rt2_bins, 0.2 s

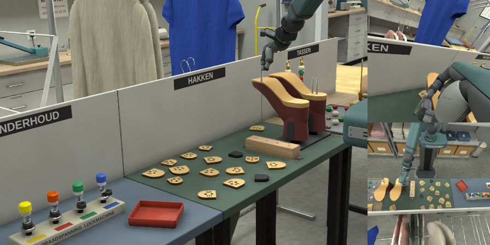R 645 -249 1099, 26 18 -95, 68 -73 5, 0, tips 18 36 107, 19 51 108, 7 45 62. Base. Camera -359 1305 1440, 64 -71 -28, -75 -66 -4

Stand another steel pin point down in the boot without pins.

0 113 108 155 128 128 118 255 128 127 129 128 128 128 128 128 128 128 128 128
